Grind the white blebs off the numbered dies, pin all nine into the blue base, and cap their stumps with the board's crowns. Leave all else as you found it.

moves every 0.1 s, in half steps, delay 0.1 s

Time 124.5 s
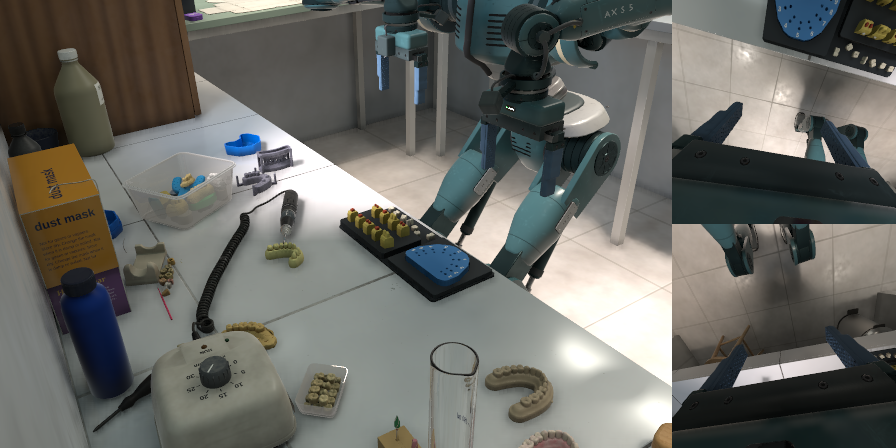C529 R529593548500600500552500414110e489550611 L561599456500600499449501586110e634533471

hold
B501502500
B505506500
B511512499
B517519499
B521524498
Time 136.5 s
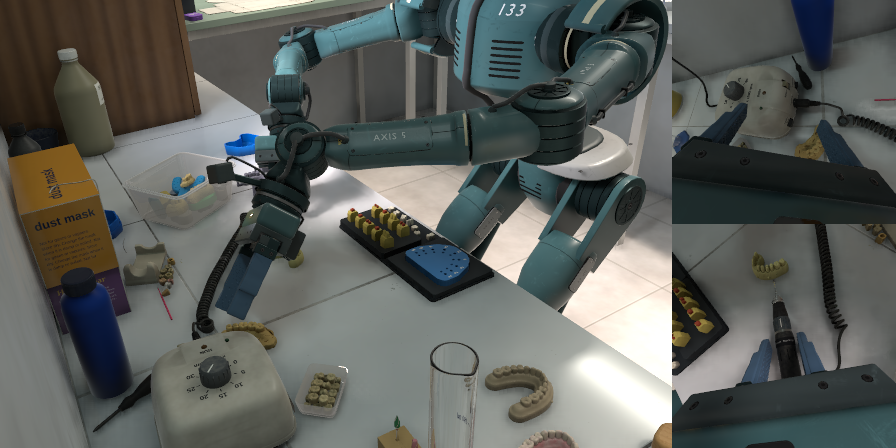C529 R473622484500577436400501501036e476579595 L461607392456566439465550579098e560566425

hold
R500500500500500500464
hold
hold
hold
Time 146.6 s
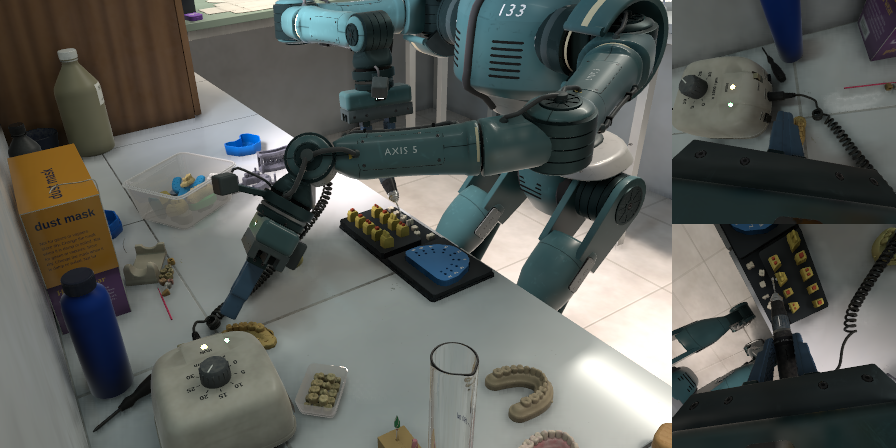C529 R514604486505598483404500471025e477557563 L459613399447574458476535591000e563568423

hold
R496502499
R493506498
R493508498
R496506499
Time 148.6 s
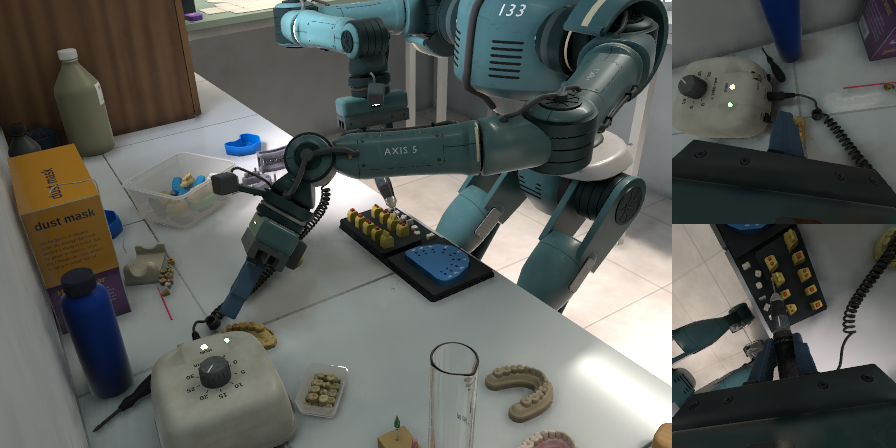C529 R513606485506598483405501470025e477559563 L459613399447574458476535591000e563568423

hold
hold
hold
R499500501
hold
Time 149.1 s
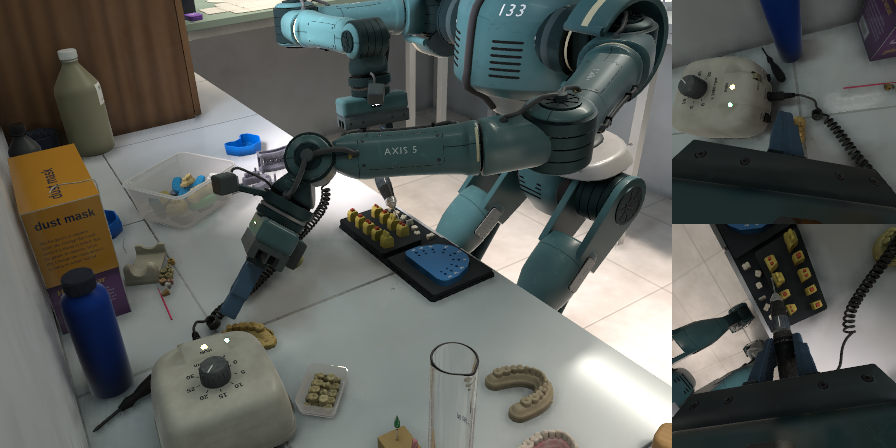C529 R513606485506598483405501470025e477559563 L459613399447574458476535591000e563568423

hold
hold
hold
hold
hold
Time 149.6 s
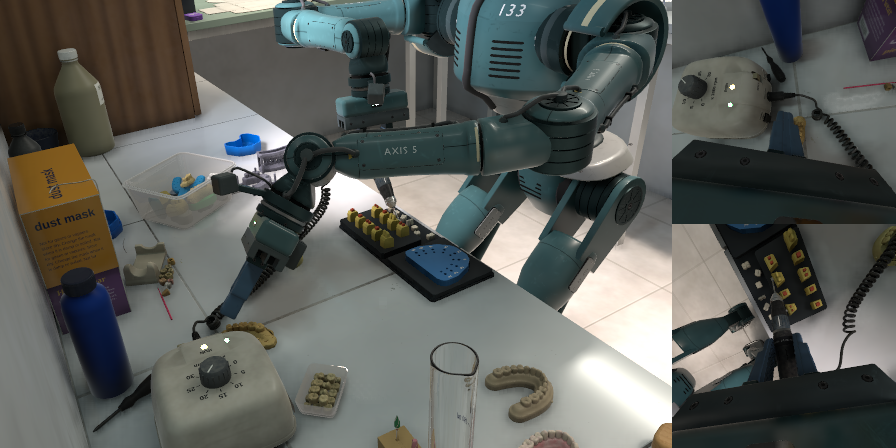C529 R513606486506598483405501470025e477558563 L459613399447574458476535591000e563568423

R500498500
hold
hold
hold
hold
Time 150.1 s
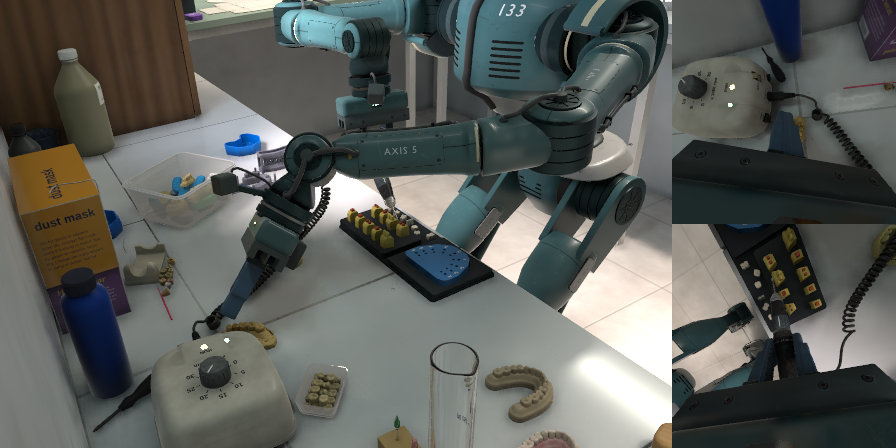C529 R512606486505598484404500471025e477558563 L459613399447574458476535591000e563568423

hold
hold
hold
hold
R500500500
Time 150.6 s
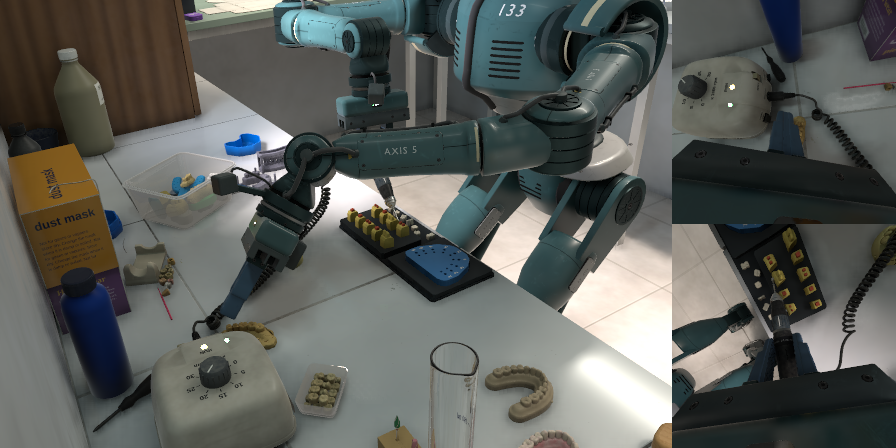C529 R513606485505598483404500471025e477558563 L459613399447574458476535591000e563568423

hold
hold
hold
hold
R504498501
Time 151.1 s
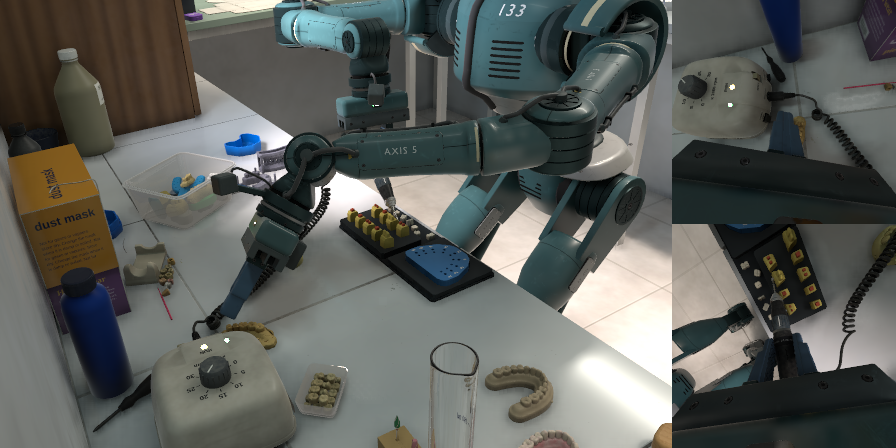C529 R513606485505598483404500471025e477558563 L459613399447574458476535591000e563568423

R507492504
R507476504
R503458503
R498450510
R491452522
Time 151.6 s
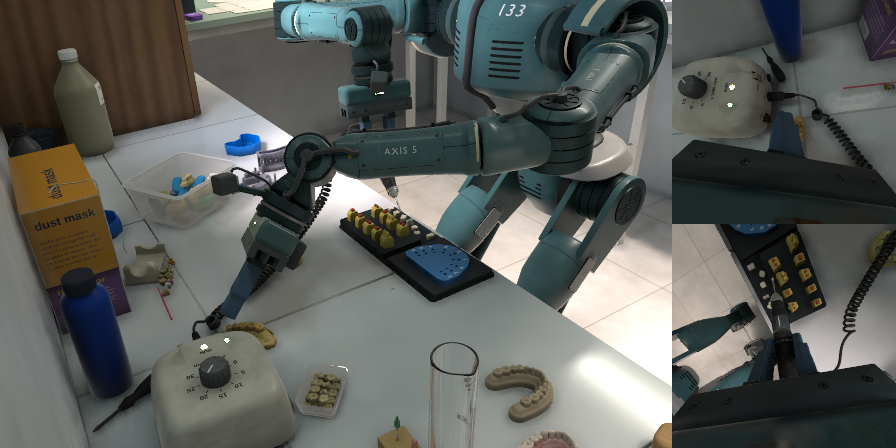C529 R514600486505598483404500471025e477556563 L459613399447574458476535591000e563568423

R479470542
R472492552
R474516545
R484532529
R493538513
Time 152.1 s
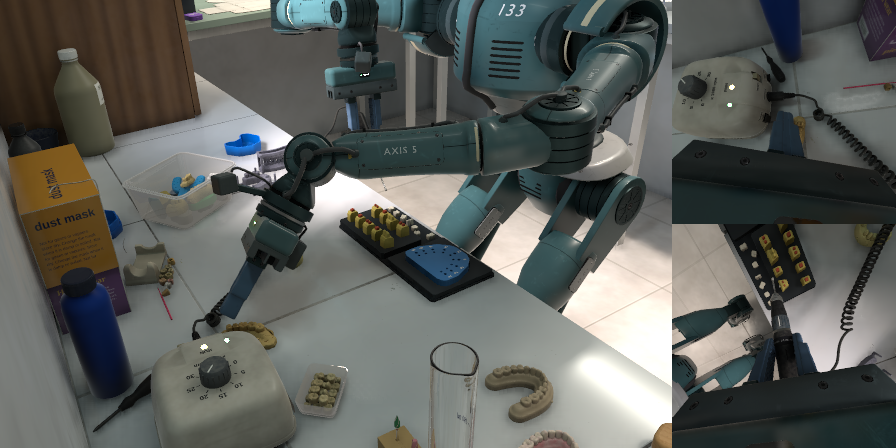C529 R508598497505598483404500471025e474554573 L459613399447574458476535591000e563568423

R499536504
R500522500
hold
hold
hold
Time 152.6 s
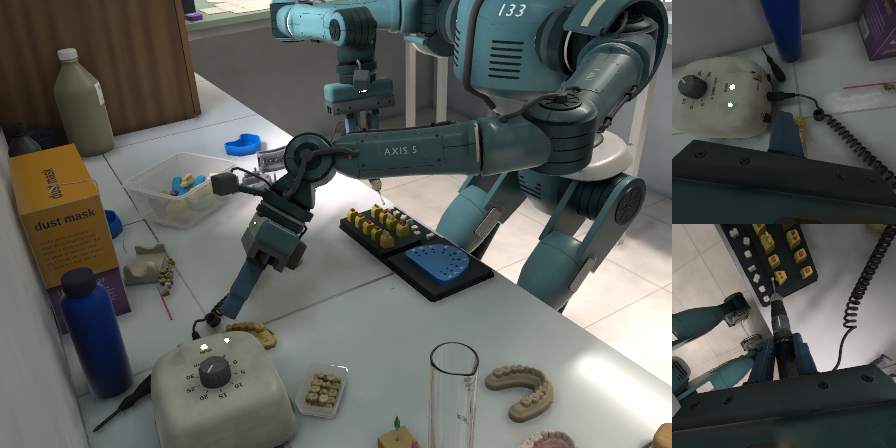C529 R507604497505598483404500471025e474558575 L459613399447574458476535591000e563568423

hold
hold
hold
R497502500
R493506498
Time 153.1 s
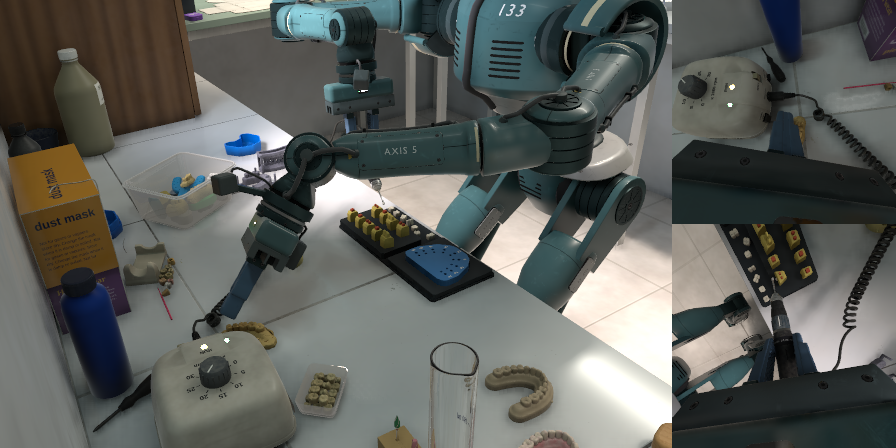C529 R507604497505598483404500471025e474558575 L459613399447574458476535591000e563568423

R492508497
R494506497
R499504499
R497506500
R497504500501502501500
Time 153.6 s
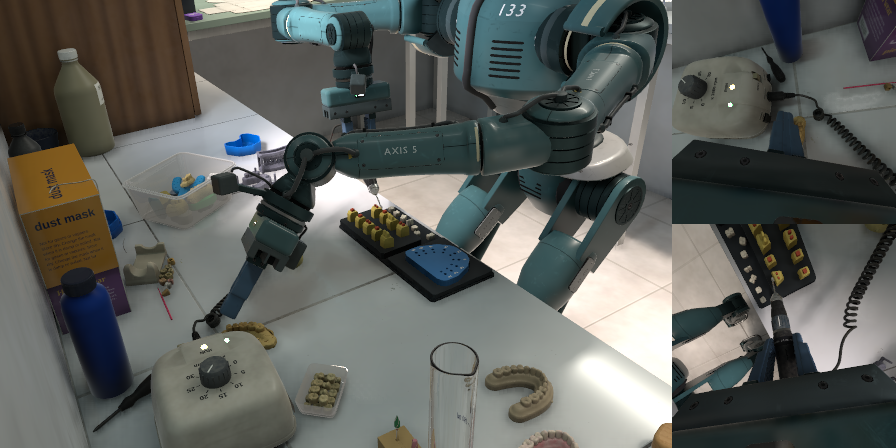C529 R506606497506598483404500470025e474559576 L459613399447574458476535591000e563568423

R497502500
hold
R497502500
hold
hold
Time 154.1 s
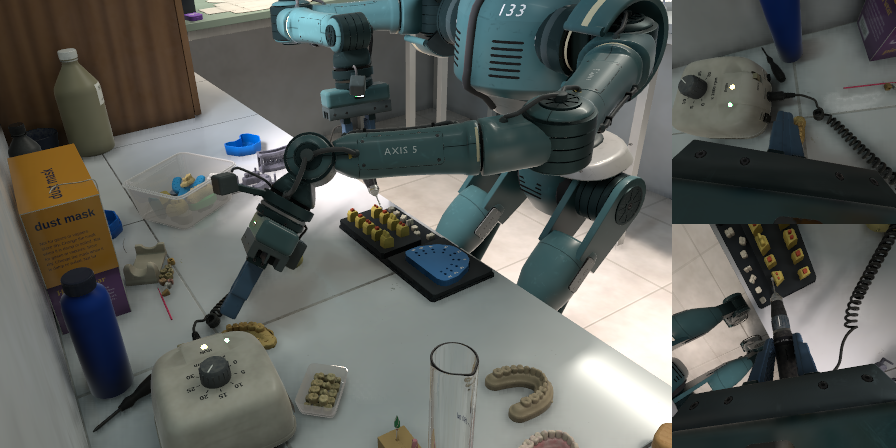C529 R506606497506598483405501470025e474560576 L459613399447574458476535591000e563568423

hold
hold
hold
hold
hold
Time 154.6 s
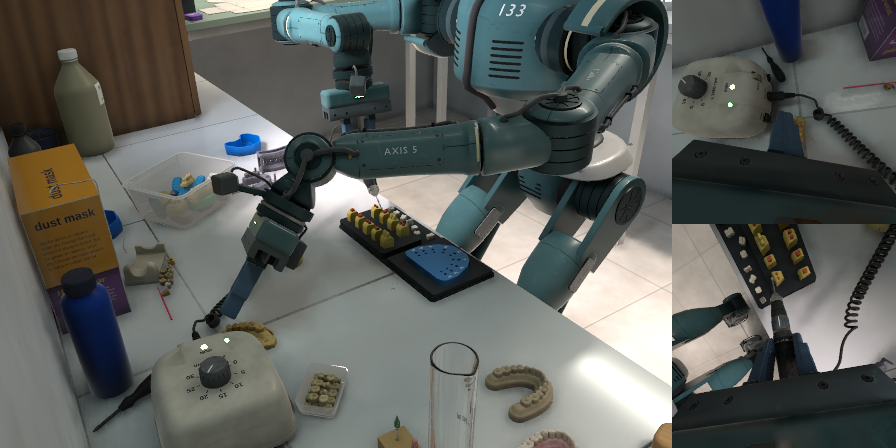C529 R506606497506598483405501470025e474560576 L459613399447574458476535591000e563568423

hold
hold
hold
hold
hold
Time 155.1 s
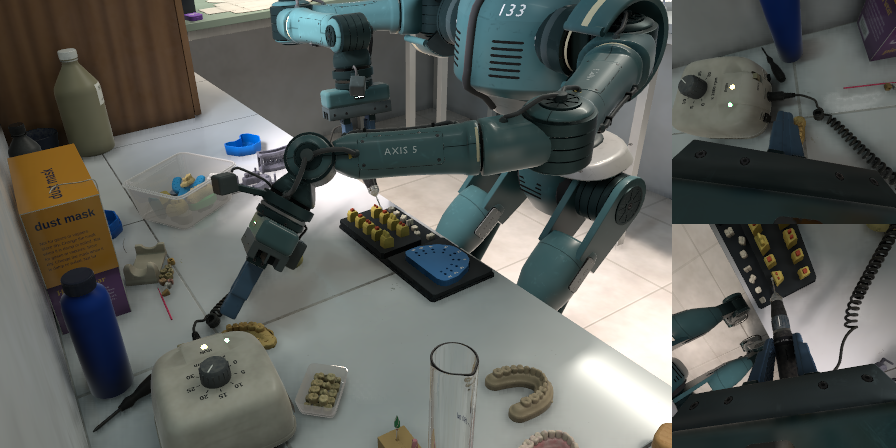C529 R506606497506598483404501470025e474560576 L459613399447574458476535591000e563568423

hold
hold
hold
R500500500
hold
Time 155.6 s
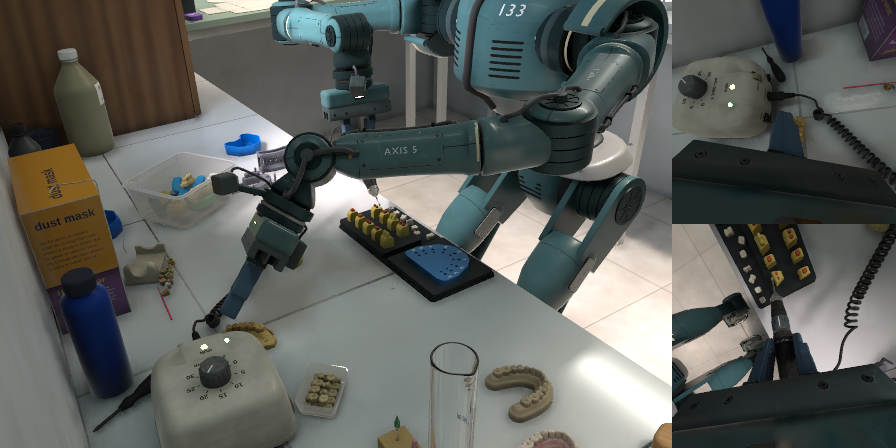C529 R506606497506598483404501470025e474560576 L459613399447574458476535591000e563568423

hold
R499498501
hold
hold
hold
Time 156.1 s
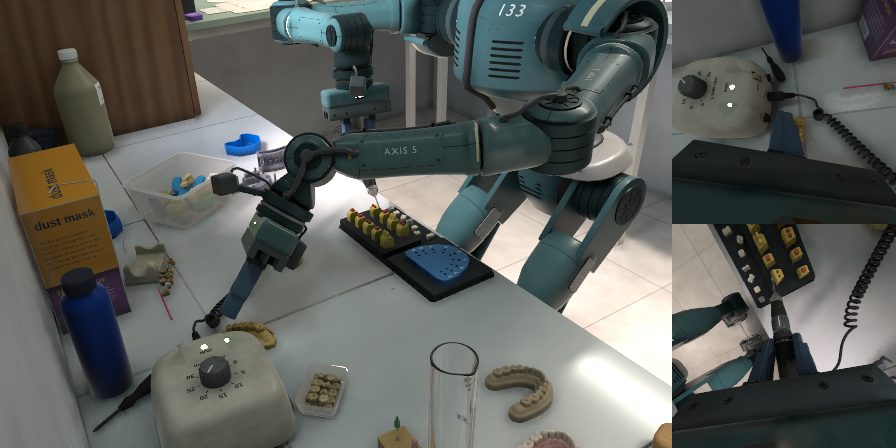C529 R506606497505599484404500471025e474560575 L459613399447574458476535591000e563568423

hold
hold
hold
hold
hold
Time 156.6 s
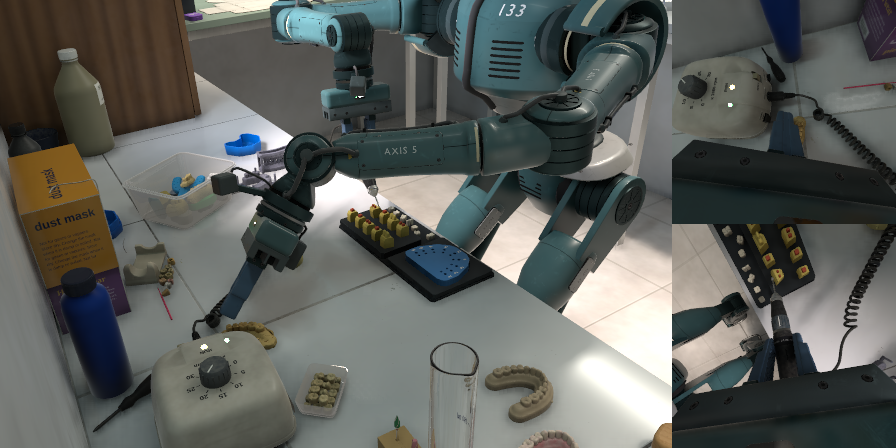C529 R506606497505599484404500471025e474559575 L459613399447574458476535591000e563568423

hold
hold
hold
hold
hold
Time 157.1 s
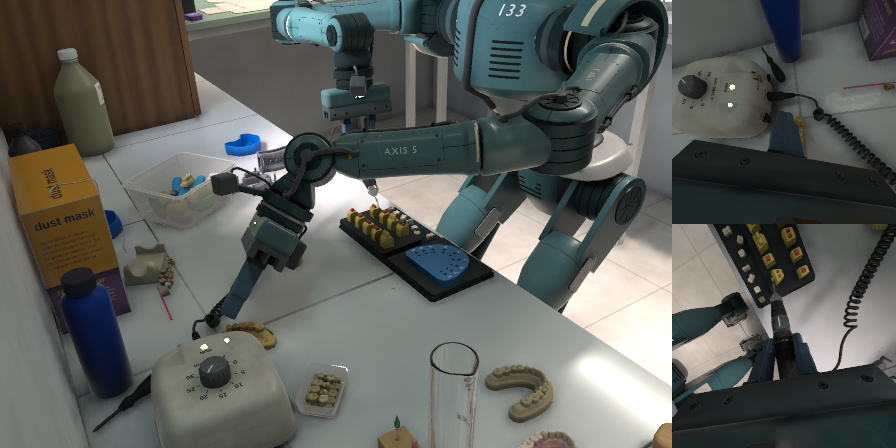C529 R506606497505599484404500471025e474559575 L459613399447574458476535591000e563568423

R500500500
hold
hold
hold
R504496501
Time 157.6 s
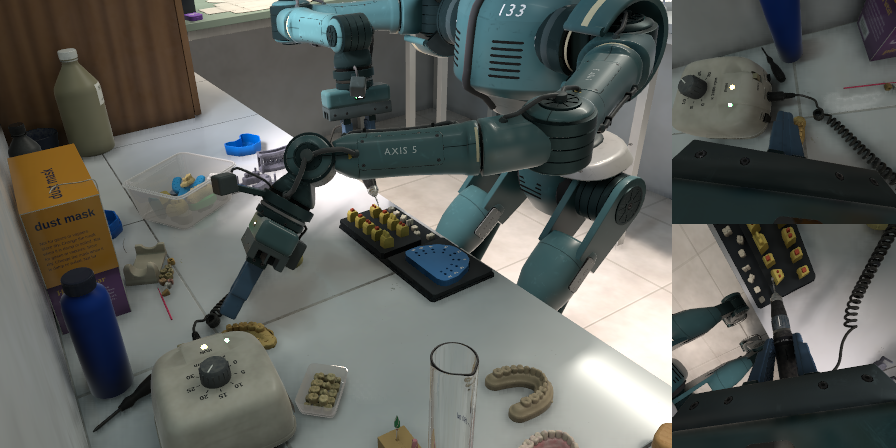C529 R506606497505599484404500471025e474560575 L459613399447574458476535591000e563568423

R506494503
R506482503
R504470501
R504466501
R501472501
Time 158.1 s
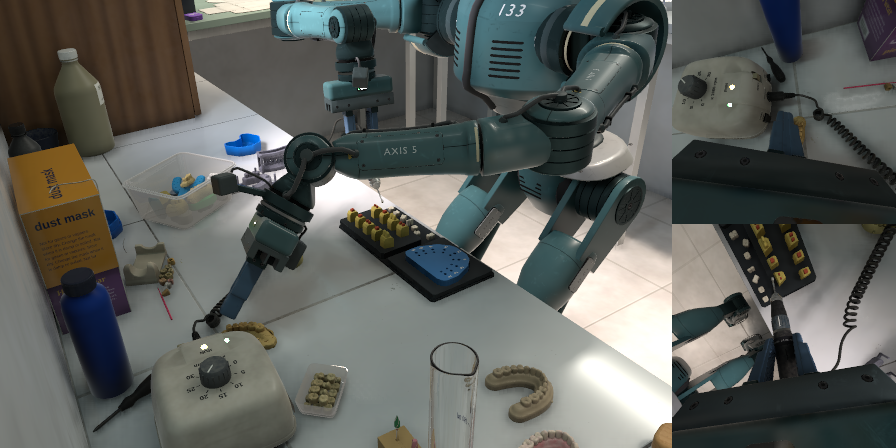C529 R507602497505599484404500471025e474558575 L459613399447574458476535591000e563568423

R501482501
hold
hold
hold
hold
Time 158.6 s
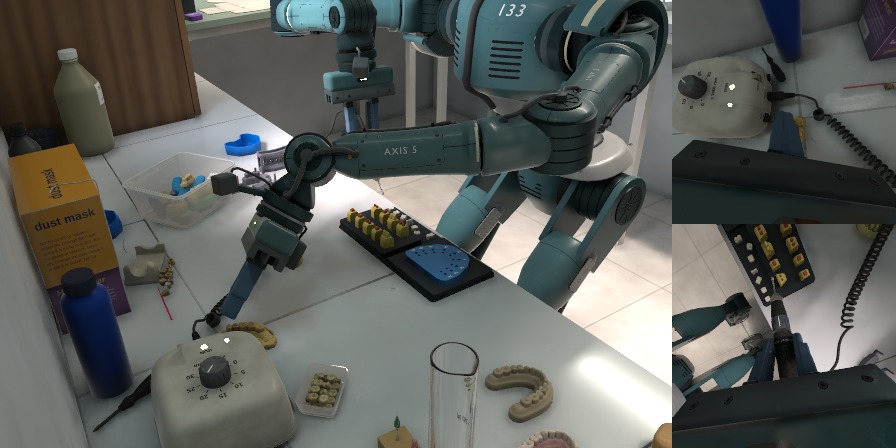C529 R507599498505599484404500471025e474556575 L459613399447574458476535591000e563568423

hold
hold
R500474500 L497516491
R499450499e503470497 L495530483
R490434496496502499500e503464506 L495538480
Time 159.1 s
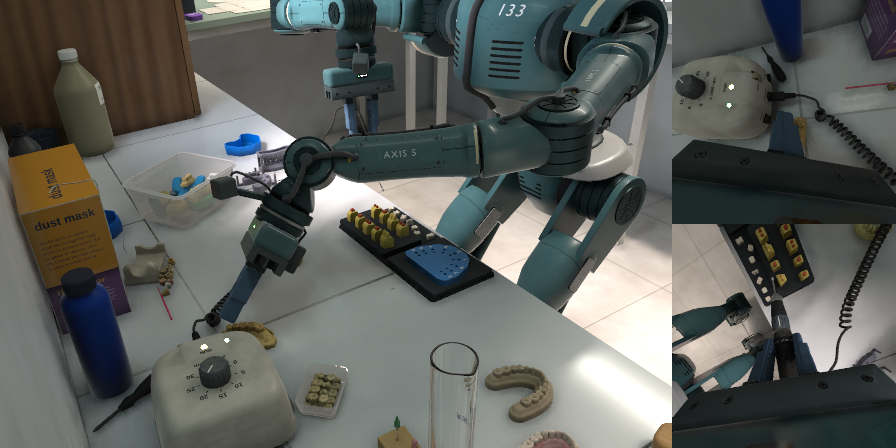C529 R507596498505599484404500471025e474555575 L459615398447574458476535591000e562569424

R478438491490506498500 L496532482
R455466485482512498500 L499522484
R435502476473516498500 L502510487
R426526472469518497500 L505510479
R426534472466518497500 L508514473
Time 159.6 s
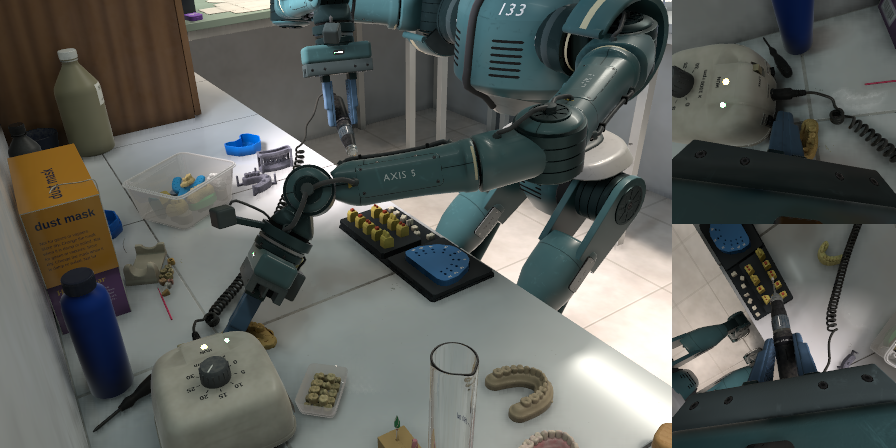C529 R497588493505595468402498480025e474553580 L458621393447574458476534591000e561572425

R424538473468518498500 L508512473
R424540473469518497500 L506506483
R427548473469518497500 L501500501
R434556475472516497500 L500492517
R456566484480512500500 L500476525
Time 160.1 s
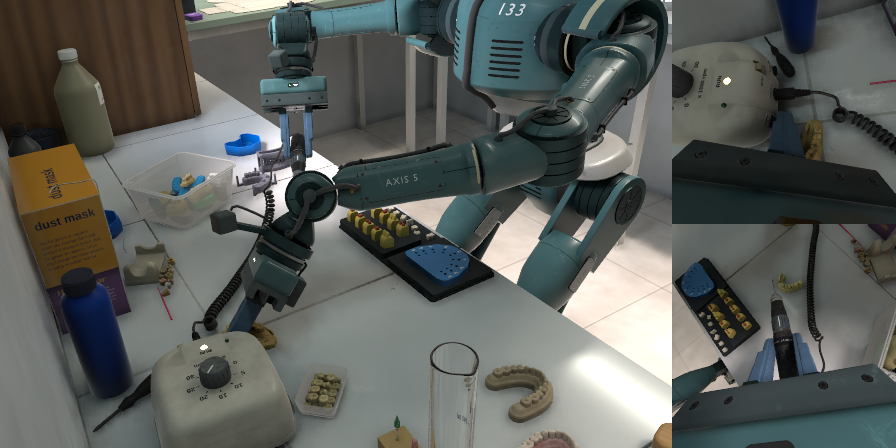C529 R477599486501581442400499497025e473566591 L458622392447574458476534591000e561573425

R478570491489506500500 L504462527
R492562497 L505460523
R497548500 L505466520
R501526501 L503480511
hold
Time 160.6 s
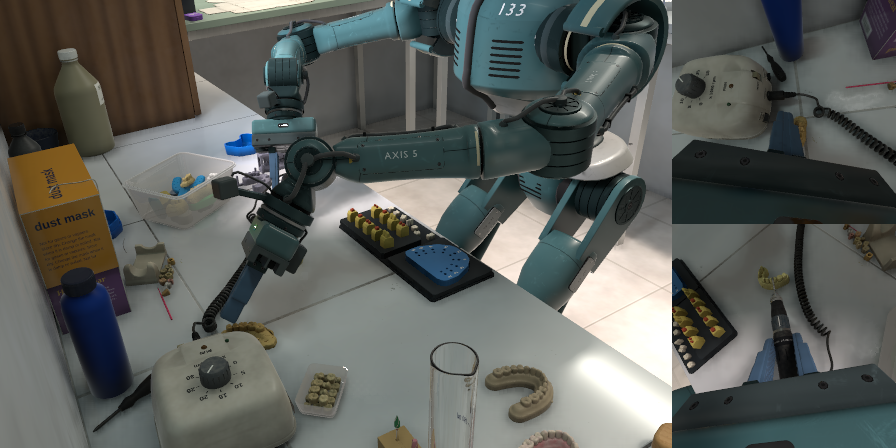C529 R472614484500577436400500501025e475576594 L459613399447574458476535591000e563570423

hold
hold
hold
hold
R500514500 L508478506
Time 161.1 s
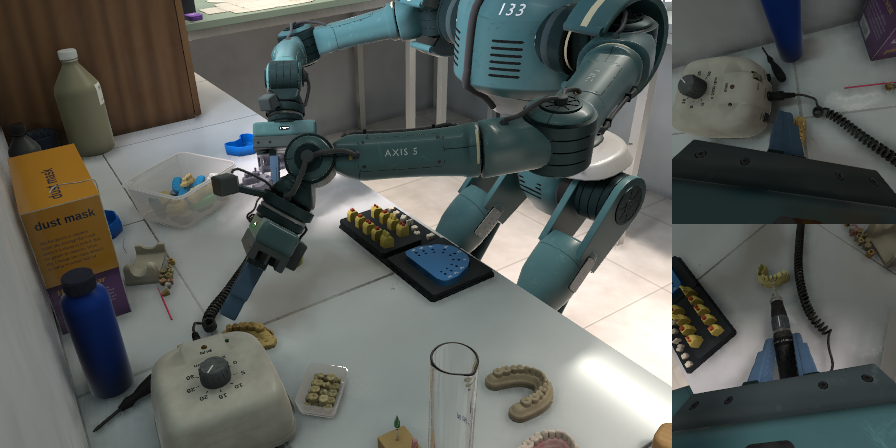C529 R473615484499577436400500501025e475577594 L459613399447574458476535591000e563569423

R500526500e500506500 L515454513e514474489
R501530501e501506501 L524436519500502497500e520464483
R500524500 L531436526500506494510e527466482
R501520501 L544448546502520487507e532470478
R500514500 L557466565502534476508e536474479
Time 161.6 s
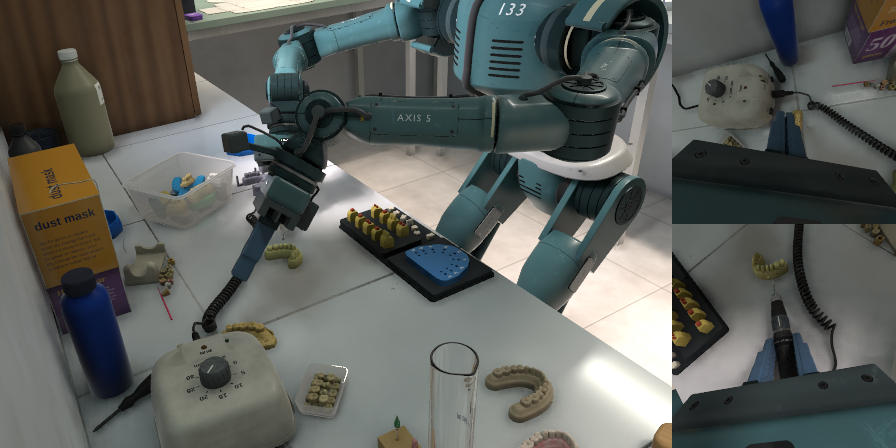C529 R473621484499577436400500501025e476578595 L465600404448575460480535592006e567563420

R500506500e500500503 L566486578502546468500e533480482
R500502500500500500515e500504500 L570498588502552465506e529482486
L575508589502554462500
R500498500500500500516 L575506589504556460504
R501480499 L578506589504556460500
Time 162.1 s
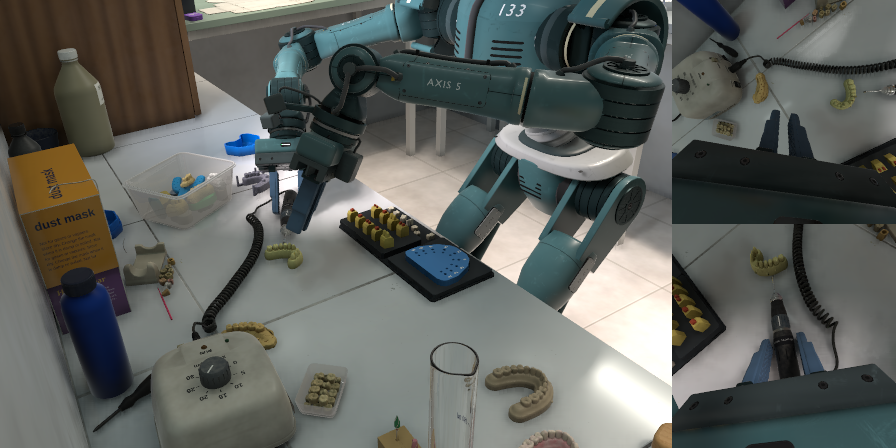C529 R473622484499577436400500501039e476579594 L483597426460590482531532590017e575558416

R501462501 L578506589504556460505
R501448510 L578504586504556460500
R502442523500500500504 L576506585502554462503e487486507
R510444548 L568518576502548465500
R517454572 L558532563502540470500
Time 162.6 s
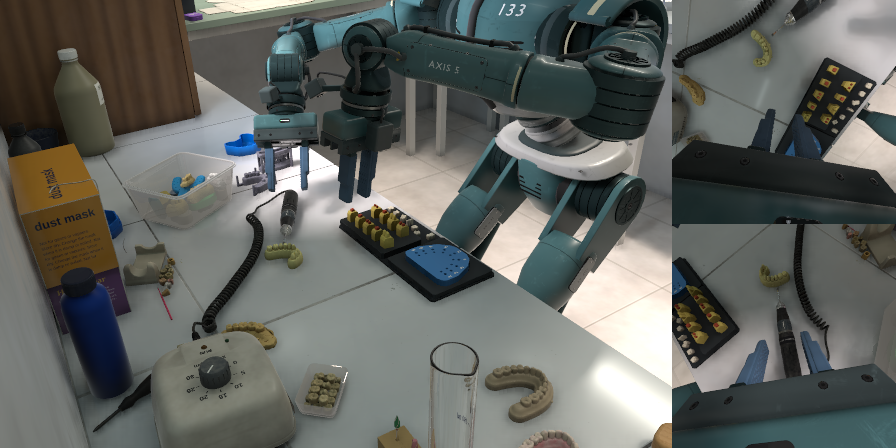C529 R473611487499577436400500501046e475575597 L503599449488599498577511563025e575555416

R520460587 L536548540502526482500
R520462589 L517554517502512490500
R519462592 L504554504
R519464592501500499504 L500546500
R520464589 L500526500
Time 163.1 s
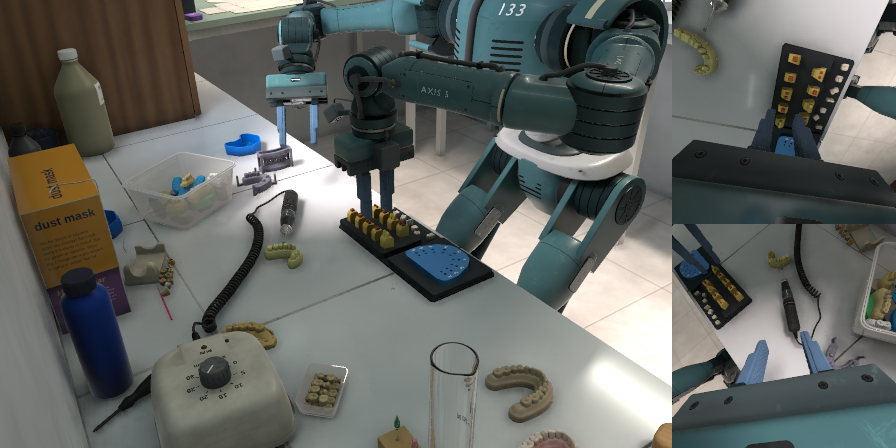C529 R478600511499577436400499501046e481569618 L509612456501600500587500549025e572560417

R520464587 L500508500
R517468575
R513476560
R506488533
R503496511
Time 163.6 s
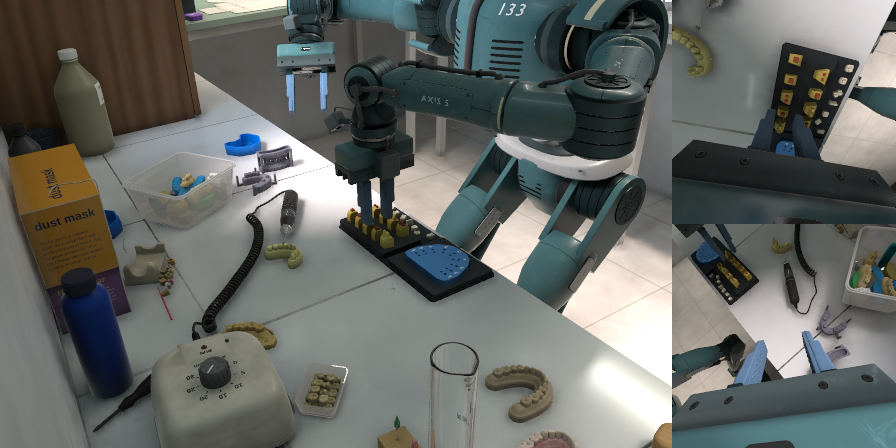C529 R482592530499577436400499501050e493564638 L509614456500600500587500549025e572562417

hold
hold
L500510497
L500520494500498500500
L501526496
L501524499500498500497
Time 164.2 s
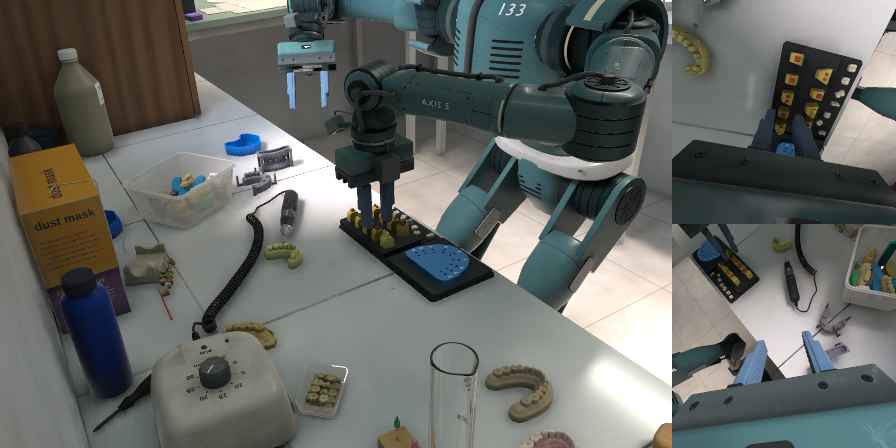C529 R482592530499577436400500501050e494564639 L509616455500600500587500550025e573563417

L501522499
L500518500
L500512500
hold
hold
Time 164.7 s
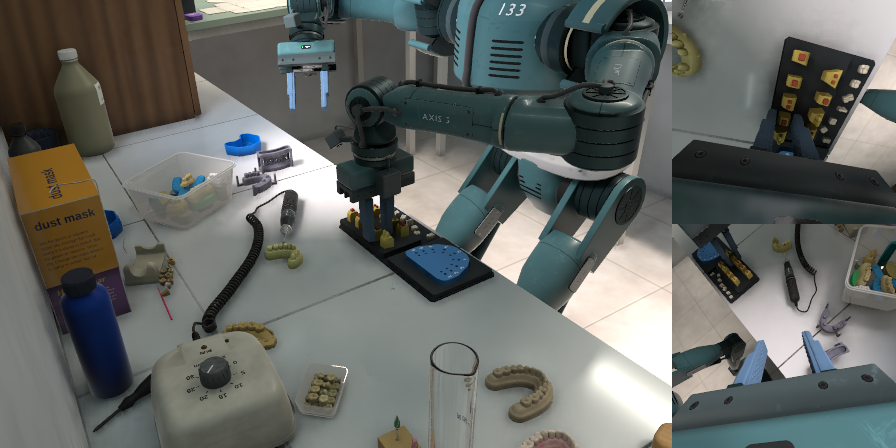C529 R482592530499577436400500501050e494564639 L509621455501600500586500551022e573565417

L500498500500500503478
hold
L500500500500500500500
hold
hold
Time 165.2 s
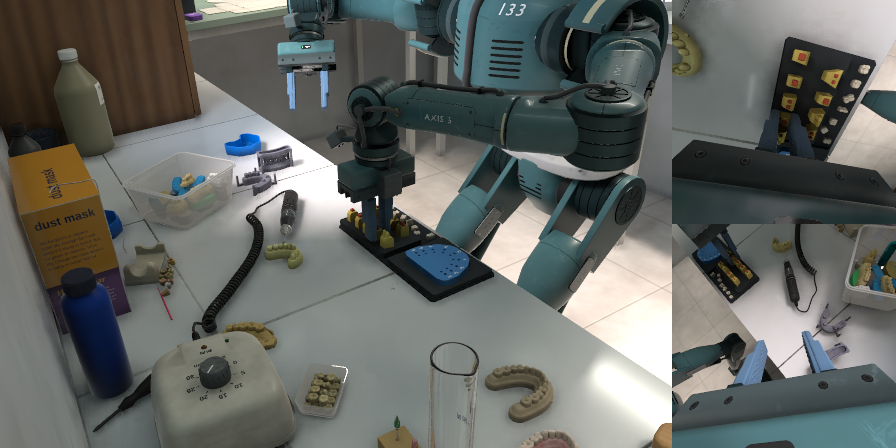C529 R482592530499577436400500501050e494564639 L509621455499600500586501551015e573565417

hold
L500488500
L500476500e501484499
L500462500e497474500
L501456499500496500500
L507458493500480500500
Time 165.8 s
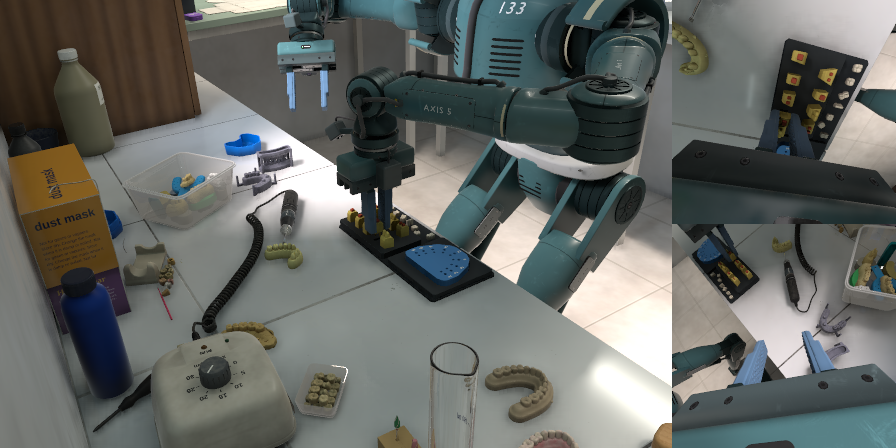C529 R482592530499577436400500501050e494563639 L509616455500600500586500551015e573562417

L513464488500460500500
L520482481500444500500
L522494476500434500500
L523500475501430499500
L524500476501428499500
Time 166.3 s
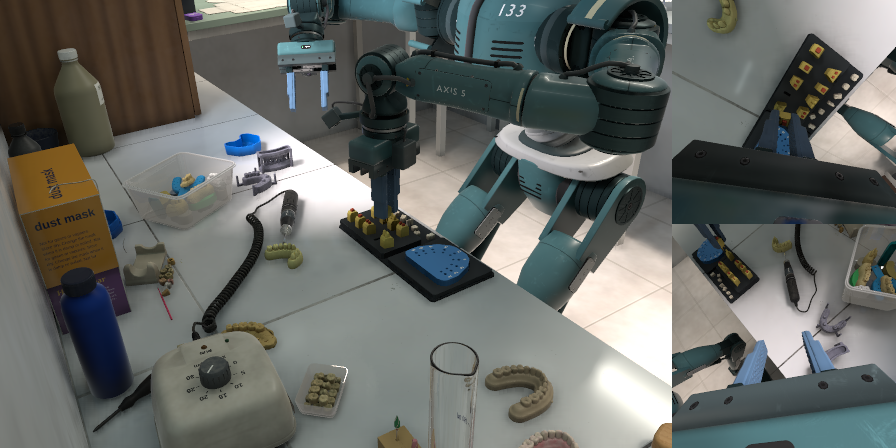C529 R482592530499577436400500501050e494564639 L513609451499600500561501579015e578559415

L524500476500428500500e533496488
L524500476500430500500e530490491
L523500475500430500500e530498491
L522500476500430500500e528502492
L522504479500434500500e528502492
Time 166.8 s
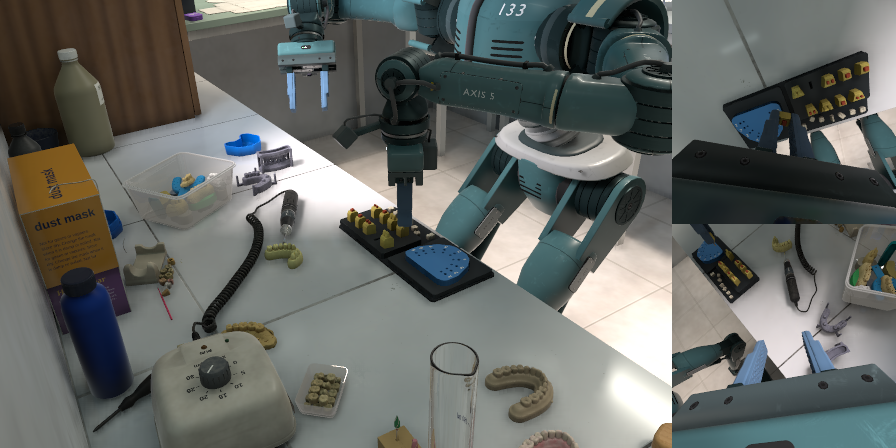C529 R482592530499577436400500501050e494564639 L519609445500600500500500600015e586559412

L519508482500444500500e523502495
L513520488500464500500
L507528493500482500500
L501520499
L500508500
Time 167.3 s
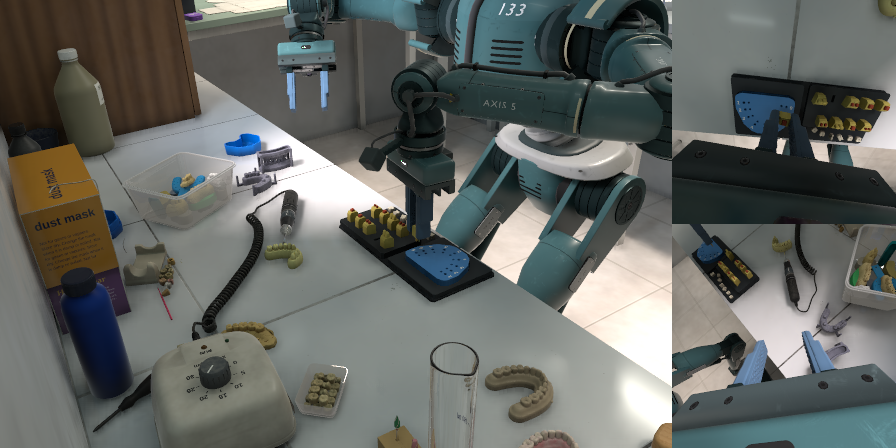C529 R482592530499577436400500501050e494564639 L524613441500600500459500591015e592560410

hold
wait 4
L500502500
L499506499500500497500
L499508499
L500508500
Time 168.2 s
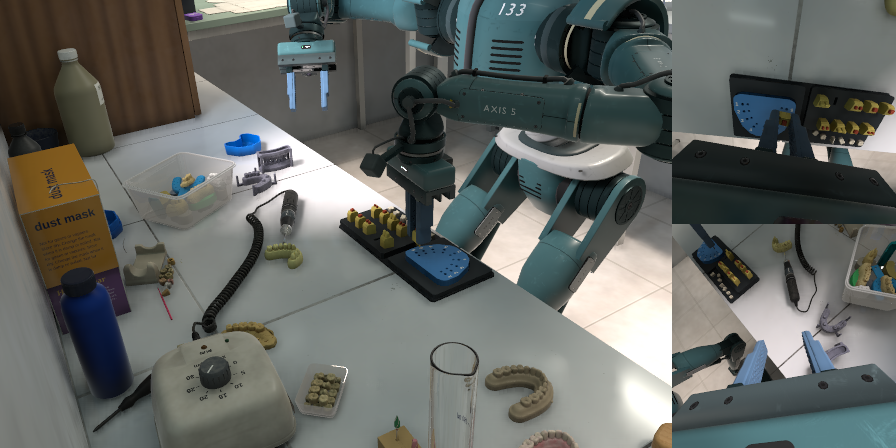C529 R482592530499577436400500501050e494564639 L524614441500600500459500591015e591561410

L500508500
L500508500
L500508500
L500508500
L500510500
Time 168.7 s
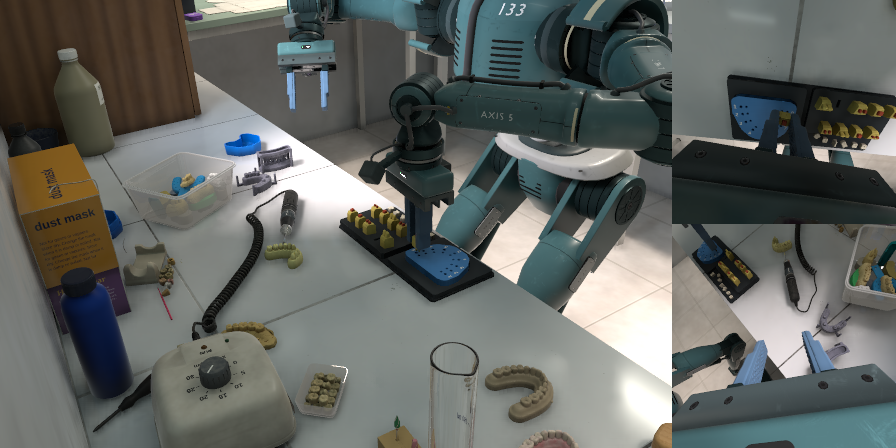C529 R482592530499577436400500501050e494564639 L524616441501600500459501591015e591562410

L500510500
L500510500
L500510500
L500508500
L500506500
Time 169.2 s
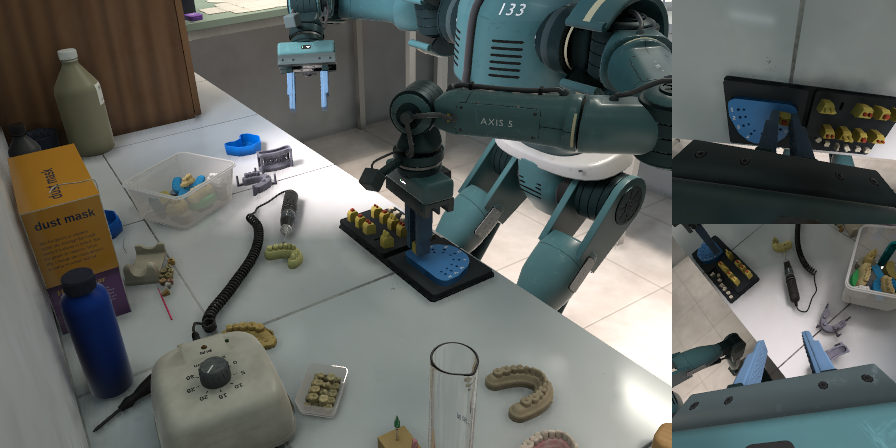C529 R482592530499577436400500501050e494564639 L524619441501600500459501591015e591563410

L500504500
hold
hold
L500502500500498500510
L500498500500498500506
L500478500500500500500
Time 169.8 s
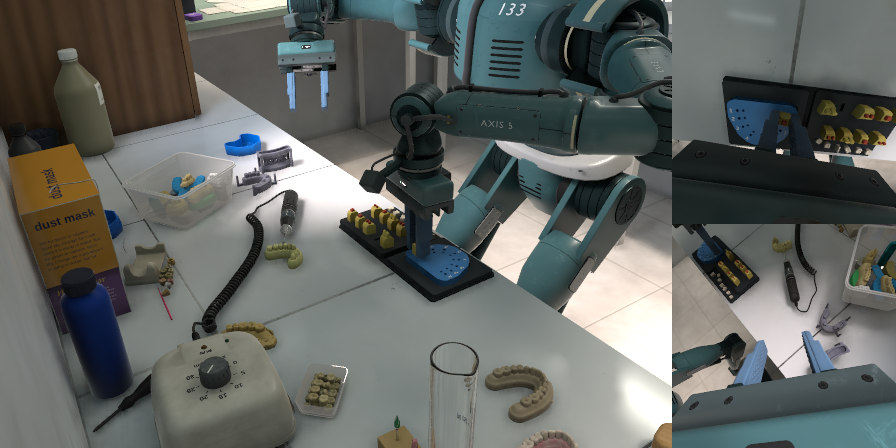C529 R482592530499577436400500501050e494564639 L524620441501600500458501591020e591563410

L499458501500504500497
L490454513500518500500
L480464525500536500500
L470480538500552500500e460488511
L465494545500564500500e449492516
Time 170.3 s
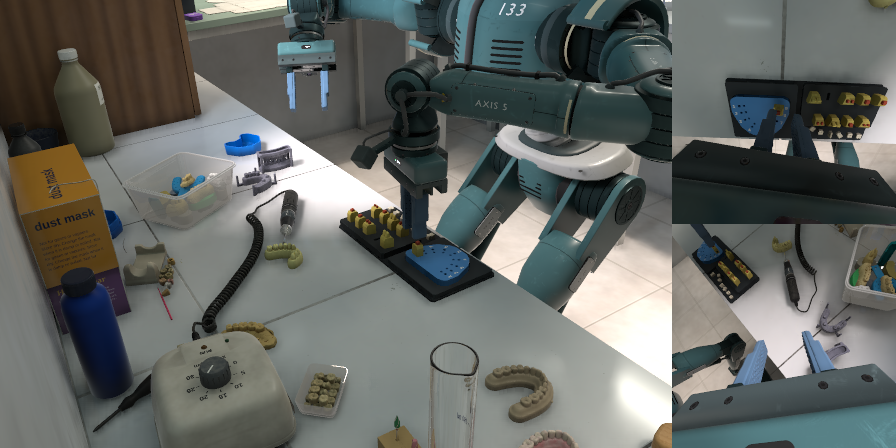C529 R482592530499577436400500501050e494564639 L521611443500600500471500596022e588560411

L464500549500570500500e444494520
L462500550500570500503
L461500549500570500500
L461500549501570501500
L464500549501570501500
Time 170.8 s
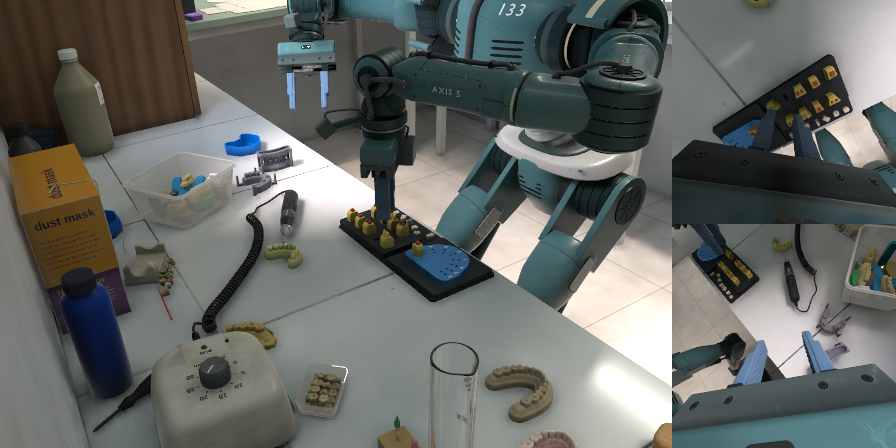C529 R482592530499577436400500501050e494564639 L511610456501600499532500595025e574559416

L464500549500568500500
L464502546500566500500
L467506543501560501500e458500529
L478516529501542501500e473504521
L488524514500522500500e487508510
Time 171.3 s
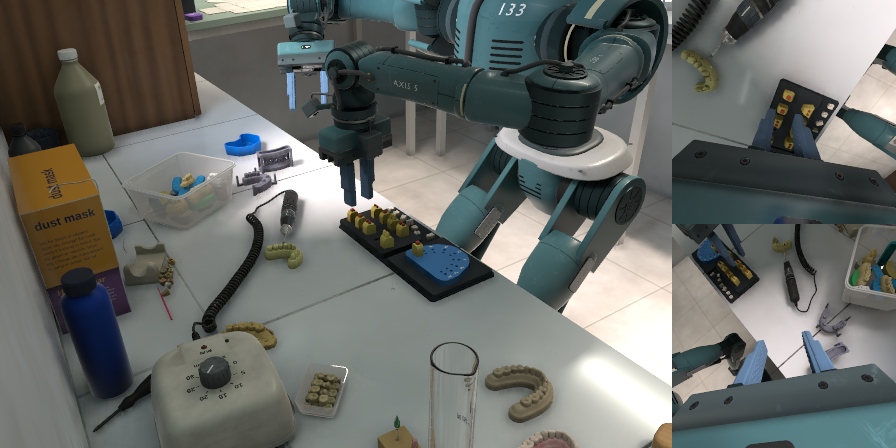C529 R482592530499577436400500501050e494563639 L502611468500600500580500559025e561560424

L496520504500508500500
L499506501
hold
hold
hold
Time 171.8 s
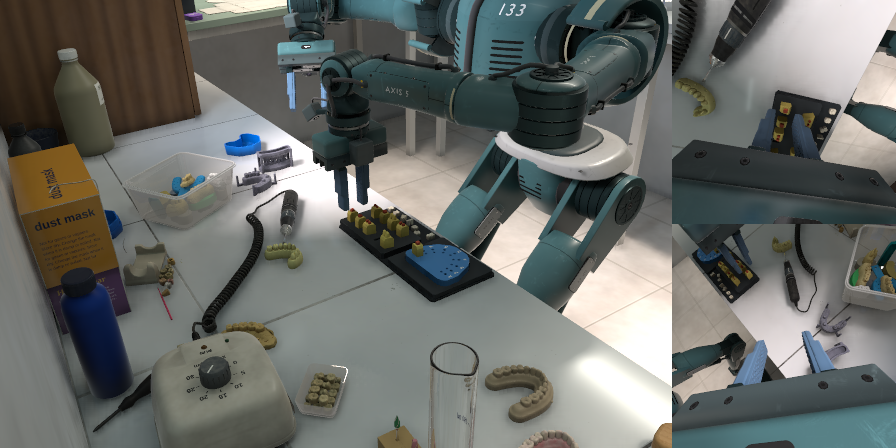C529 R482592530499577436400500501050e494564639 L500614470500600500586500551025e559561425

L500510500
L501520501
L501522501
L501520501500500500497
L500520500
L500518500
